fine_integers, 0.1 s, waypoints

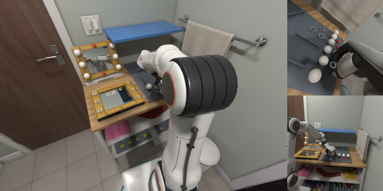R 546 -198 38, -1 1 -100, 5 -100 -1, 39, tips 21 37 177, 34 97 178, 9 97 178, -14 57 94, -31 55 85. Base. Head -20 45. Camera 18 129 584, 67 -24 -71, -34 -94 0
54585,-19806,3751,-31296,-823,116,3929,2086,3651,17701,3386,9704,17793,879,9717,17798,-1413,5728,9369,-3065,5519,8462,0,0,0,-3423,7836

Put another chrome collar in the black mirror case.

54544,-19748,2939,-31293,-969,98,3921,2096,3629,17704,3384,9745,17791,876,9672,17795,-1416,5733,9365,-2978,5605,8441,-14,-21,1,-3407,7835
